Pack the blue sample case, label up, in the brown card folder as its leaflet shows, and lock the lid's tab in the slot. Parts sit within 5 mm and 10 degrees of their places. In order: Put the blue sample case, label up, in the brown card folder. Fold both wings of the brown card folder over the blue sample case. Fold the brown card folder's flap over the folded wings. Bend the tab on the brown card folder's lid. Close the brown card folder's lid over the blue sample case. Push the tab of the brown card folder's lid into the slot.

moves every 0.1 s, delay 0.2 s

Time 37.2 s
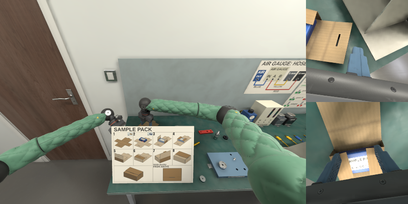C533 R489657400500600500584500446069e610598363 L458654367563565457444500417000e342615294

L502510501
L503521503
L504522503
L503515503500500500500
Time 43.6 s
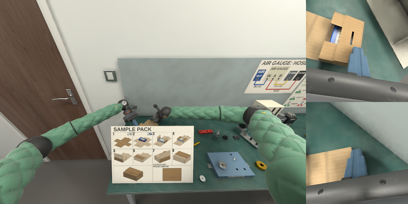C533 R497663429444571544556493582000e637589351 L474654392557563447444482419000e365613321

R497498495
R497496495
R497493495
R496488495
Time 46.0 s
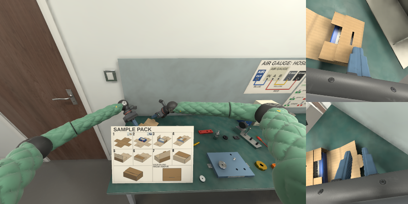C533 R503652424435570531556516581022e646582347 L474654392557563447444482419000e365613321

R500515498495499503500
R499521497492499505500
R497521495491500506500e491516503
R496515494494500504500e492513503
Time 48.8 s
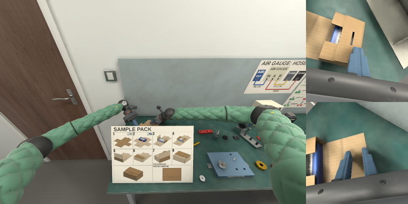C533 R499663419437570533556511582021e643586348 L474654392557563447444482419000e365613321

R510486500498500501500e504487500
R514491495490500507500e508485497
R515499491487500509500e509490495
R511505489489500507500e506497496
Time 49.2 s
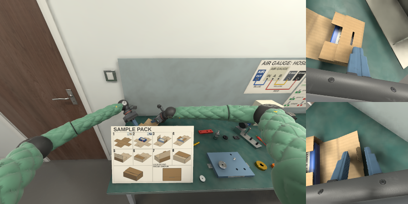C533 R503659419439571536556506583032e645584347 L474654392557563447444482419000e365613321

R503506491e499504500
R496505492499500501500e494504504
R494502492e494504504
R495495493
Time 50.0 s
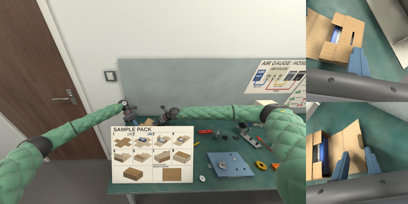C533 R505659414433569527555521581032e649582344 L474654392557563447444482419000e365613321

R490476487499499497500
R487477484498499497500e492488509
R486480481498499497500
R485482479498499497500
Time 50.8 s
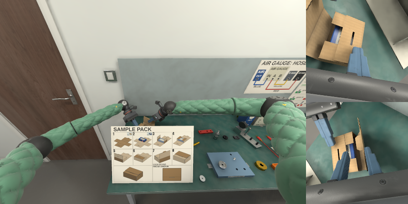C533 R496643401438575522555521581032e647573347 L474654392557563447444482419000e365613321

R485505479501499494500e483501513
R487508482504500494500e482501513
R489508486506500494500e484505511
R493510489507500494492e485508509
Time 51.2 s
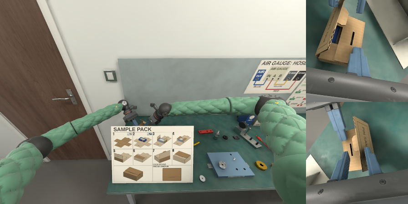C533 R490644392443580522555517582032e642573351 L474654392557563447444482419000e365613321

R495511491506500495500
R497510495505500497485
R500505499503500498500
R501502501501500499496
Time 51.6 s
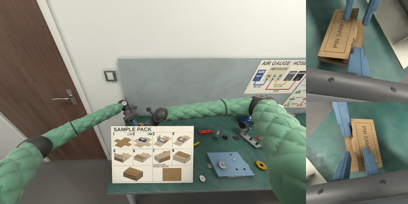C533 R487649388450581530556505583017e637575354 L474654392557563447444482419000e365613321

R502501503501500499500
hold
hold
hold
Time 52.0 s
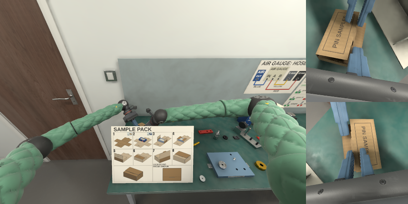C533 R488650389451581532556502583014e636577355 L474654392557563447444482419000e365613321

R500500500501500499500
R500500500502500499500
R499501500505500497500
R499503499508500494500
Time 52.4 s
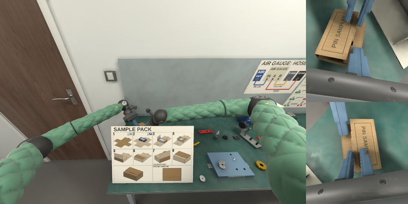C533 R488650389452581533556500583014e636577355 L474654392557563447444482419000e365613321

R498504498509500493500
R498503498509500494500
R499502499506500496500
Re496500503
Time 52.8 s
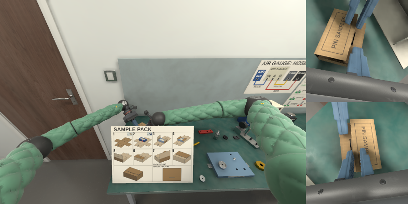C533 R488652389458581542556487582014e633578356 L474654392557563447444482419000e365613321

hold
hold
R499500499499500501500
hold
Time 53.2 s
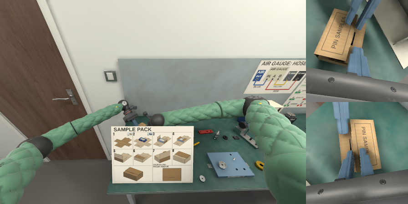C533 R488652389460580545555482581013e632578357 L474654392557563447444482419000e365613321

R499501498501500499500
R499502498504500497500
hold
R499502498501499499500
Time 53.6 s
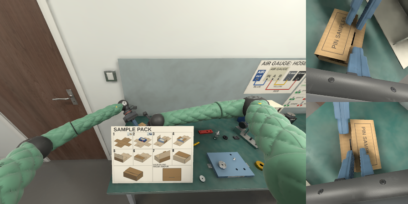C533 R487652389461580546555481581013e632578357 L474654392557563447444482419000e365613321

hold
hold
R500502499498500500500
R500500500495500503500
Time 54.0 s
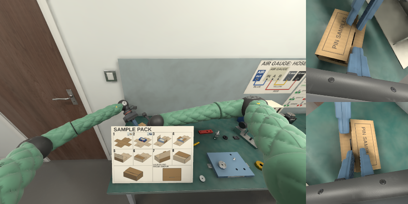C533 R487652389462579548554478581013e631579358 L474654392557563447444482419000e365613321

R500498500492500505500
R500497500491500506500
R500496500493500505500e505496498
R500497500496500503500
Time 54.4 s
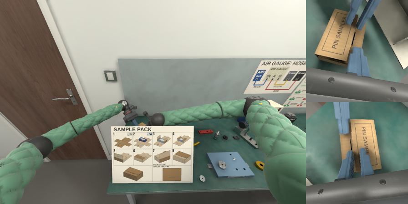C533 R487652389458581541555487582014e632578357 L474654392557563447444482419000e365613321

hold
hold
R499500499502500499500
R499501498505500497500
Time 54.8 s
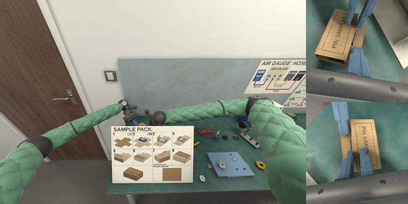C533 R488651389455581537556493583013e634577356 L474654392557563447444482419000e365613321

R498502498506500496500
R499502498505500496500
R499502499504500497500
R499502498504500497500
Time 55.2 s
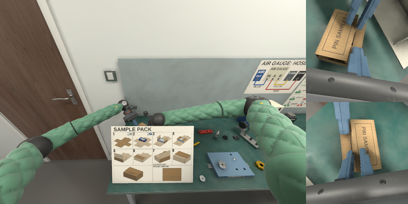C533 R487652389458580543555485582013e633578357 L474654392557563447444482419000e365613321

hold
hold
hold
hold
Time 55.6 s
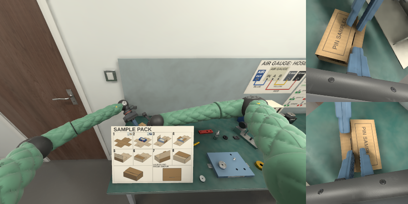C533 R487653388461580546555480581013e631579358 L474654392557563447444482419000e365613321

hold
R500500499
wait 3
R499500498502500499500
R499501498
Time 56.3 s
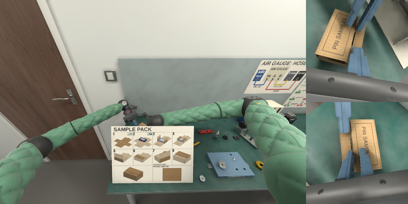C533 R487653388461580546555480581013e631579358 L474654392557563447444483419000e365613321

R499502498493500504500e502499499
R500503499483500511500
R501502500481500513500
R501501500484500511500
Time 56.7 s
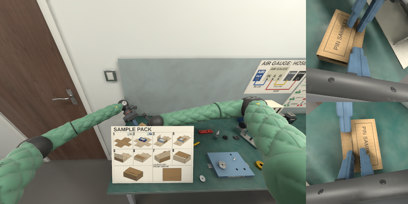C533 R487654388460580544555483582013e631579358 L474654392557563447444483419000e365613321

R501502500491500506500
R500502500497501502500
hold
hold
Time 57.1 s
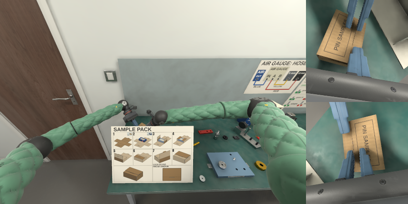C533 R487654388447581527555509583012e637579354 L474654392557563447444483419000e365613321

R501492499e498492503 L499493498
R504480499499499500540 L496483497500500501540
R516469499500492502540 L486472494501500500540
R529465498501485504540 L476467491501500500540
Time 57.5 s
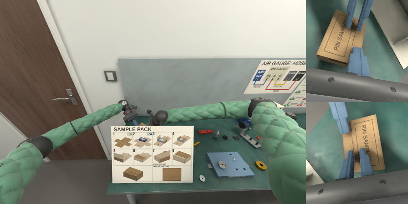C533 R487653388447581526556510582013e637578354 L474653392557563447444482419000e365613321

R537466499502482506522 L468468489500500500540
R539470499501481506500 L465473489500500500535
R539473500501480506500 L464477490
R538473501501480506500 L465478491
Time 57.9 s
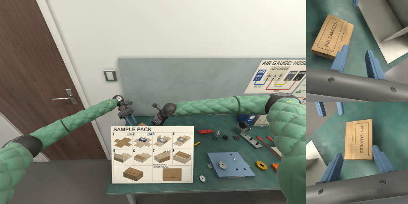C533 R498639388439577517539512591060e650568345 L465641389557564448444483419044e357607316

R533477500501484505500 L470481492
R526481499500487504500e512504486 L476484493
R515489499500492502500 L486490495
hold
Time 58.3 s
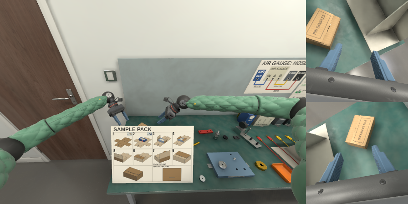C533 R514629389430572500513512598060e664566332 L451632385557564448445483418060e347603309

hold
hold
hold
hold
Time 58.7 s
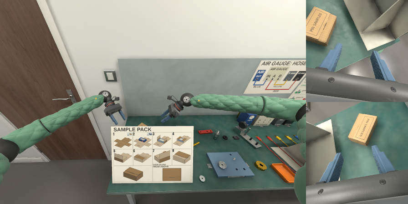C533 R518627389429570495505512599060e666567330 L447630384557564448445483419060e345602308

hold
hold
L499499499
hold
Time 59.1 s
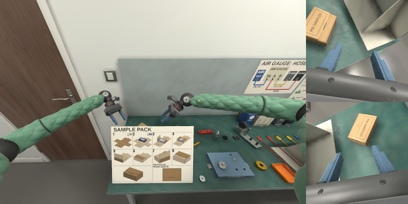C533 R518627389429571495505512599060e666567329 L447630384557564448445483419060e345602308

hold
hold
hold
hold
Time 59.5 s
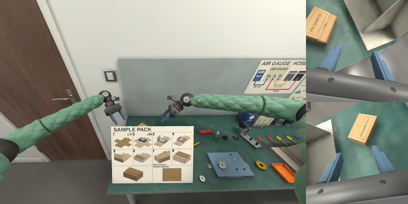C533 R518627389429571495505512599060e666567329 L447630384557564448445483419060e345602308

done
